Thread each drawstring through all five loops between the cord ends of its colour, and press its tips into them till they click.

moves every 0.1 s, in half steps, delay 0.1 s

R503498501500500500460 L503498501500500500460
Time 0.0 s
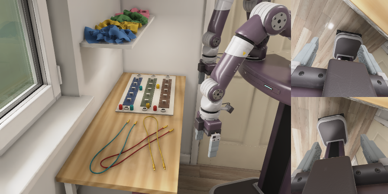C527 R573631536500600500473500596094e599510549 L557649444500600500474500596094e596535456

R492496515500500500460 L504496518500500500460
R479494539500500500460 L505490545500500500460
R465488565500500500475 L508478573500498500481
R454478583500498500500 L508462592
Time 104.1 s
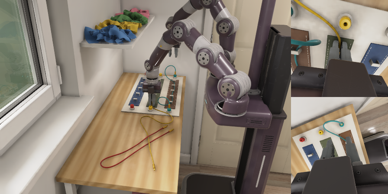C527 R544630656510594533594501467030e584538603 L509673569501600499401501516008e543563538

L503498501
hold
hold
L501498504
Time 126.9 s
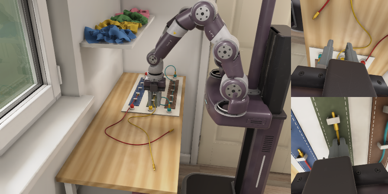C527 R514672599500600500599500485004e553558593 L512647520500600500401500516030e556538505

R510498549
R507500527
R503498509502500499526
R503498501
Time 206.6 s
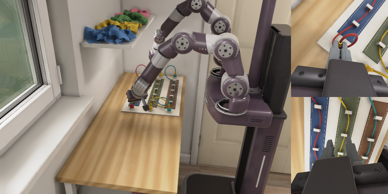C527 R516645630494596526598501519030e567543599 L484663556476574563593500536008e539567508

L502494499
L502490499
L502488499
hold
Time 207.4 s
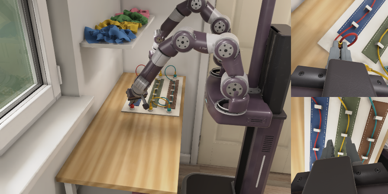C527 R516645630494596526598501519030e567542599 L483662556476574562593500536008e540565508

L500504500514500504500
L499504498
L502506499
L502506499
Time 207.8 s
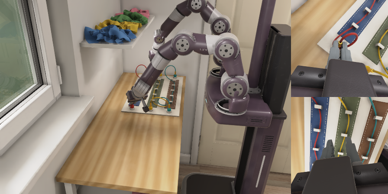C527 R516645630494596526598501519030e567542599 L483663556475570567593499536008e540568507

L502506499
hold
L502504499500500500500
hold
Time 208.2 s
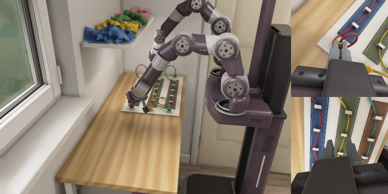C527 R516645630494596526598501519030e567542599 L483664557474570567593500536008e539568507

hold
L502498499
L502492499
L502488499
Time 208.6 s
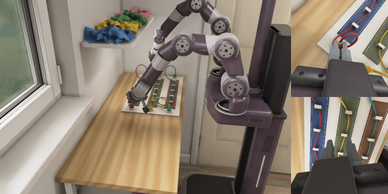C527 R516645630494596526598501519030e567543599 L483663557475570567593500536008e539568507

L504488499
L502492499
hold
hold
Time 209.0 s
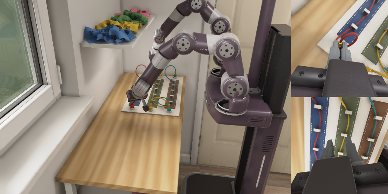C527 R516645630494596526598501519030e567542599 L483662557475570567593499536008e540567507

hold
hold
L503502501
L501508502
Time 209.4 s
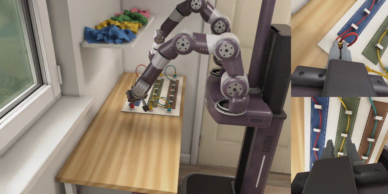C527 R516645630494596526598501519030e567542599 L483662557475570567593500536008e540567507

L501510502
L502508499
L502506499
L502506499
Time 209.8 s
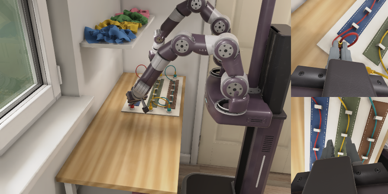C527 R516645630494596526598501519030e567542599 L483664557475570567593500536008e539569507

hold
hold
L502508499
L504514501498500501500
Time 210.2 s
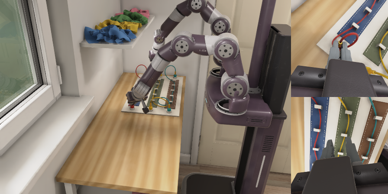C527 R516645630494596526598501519030e567542599 L483664557474569567593500536008e539569507

L504518501
L504520501
L506524500
L506526500
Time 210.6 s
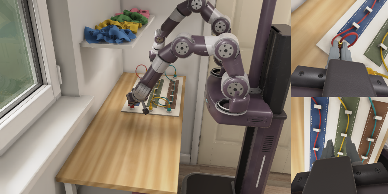C527 R516645630494596526598501519030e567542599 L483665557473568568593501536008e539571507

L506524500
L506522500
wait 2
L506526500
L506528500
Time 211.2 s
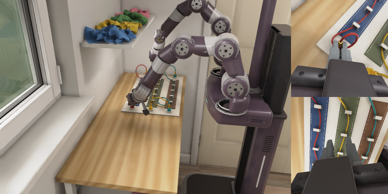C527 R516645630494596526598501519030e567543599 L483666557473568568593501536008e539572507

hold
L506528500
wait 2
L504514499
L503502497
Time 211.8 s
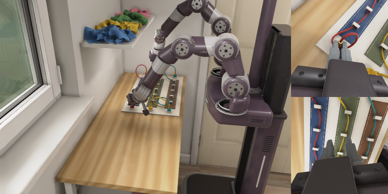C527 R516645630494596526598501519030e567543599 L483666557473567569593501536008e539572507

L501496497
L502494499
L504496499
L504502499500500500516
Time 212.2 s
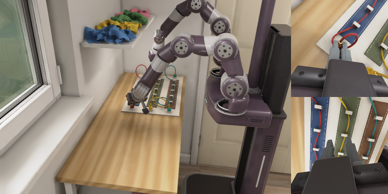C527 R515645630494596526598500519030e567543599 L483666557474570567593500536008e539570507

L502504499
hold
hold
hold
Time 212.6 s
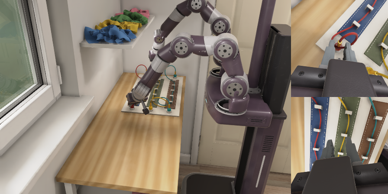C527 R516645630494596526598501519030e567542599 L483666557474570567593500536024e539571507

hold
L503488501483500493500
L501476502466500488500
L497472505465500489500
L496476506471500489495
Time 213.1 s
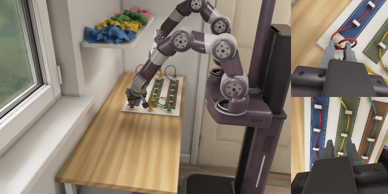C527 R516645630494596526598501519030e567542599 L483663558479581555593500536024e539565510

L497486503483500493500
L500494500
hold
L503498497500500500481
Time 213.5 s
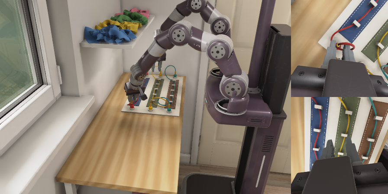C527 R516645630494596526598501519030e567542599 L482661559482587546593500536019e538560514

hold
hold
hold
hold
L503502497
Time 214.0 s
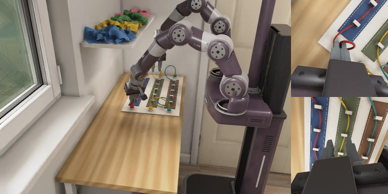C527 R516645630494596526598501519030e567542599 L482661558483587546593500536004e538560514

L505504496
hold
hold
hold
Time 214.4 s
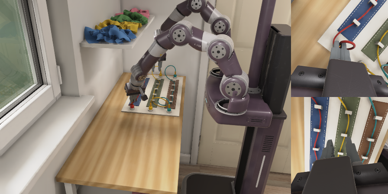C527 R516645630494596526598501519030e567542599 L483661558482587546593500536004e538560514

L502510499
L504518499
L506524498
L506528498
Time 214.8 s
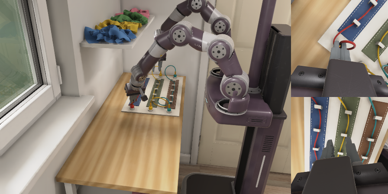C527 R516645630494596526598501519030e567542599 L483661558482586547593500536004e538561514

L506530500
L504526501497500499500
L506524500
hold
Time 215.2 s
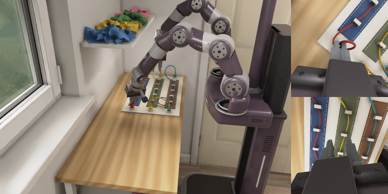C527 R516645630494596526598501519030e567543599 L483663558481586548593501536004e538562514

hold
L506524498
hold
L506524500
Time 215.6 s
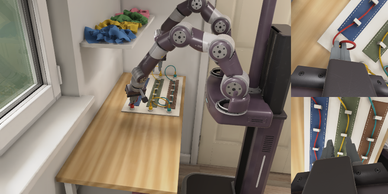C527 R516645630494596526598501519030e567543599 L483663558481586548593501536004e538562514

L507524502
L505524503
L503522501
L502514499
